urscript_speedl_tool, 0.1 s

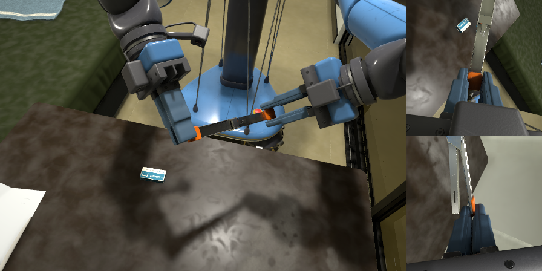R -24 327 249, 39 55 -74, 47 -81 -35, 6. L 126 367 326, -74 66 15, -30 -52 80, 20. Camera 1335, 2 80 60, 100 -2 0

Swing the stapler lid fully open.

speedl(in_tool([0.000, 0.000, 0.000, 0.00, 0.00, 0.00]), a=5) # right
rq_move(255) # right
speedl(in_tool([0.000, 0.000, 0.000, 0.00, 0.00, 0.00]), a=5) # left
rq_move(153) # left
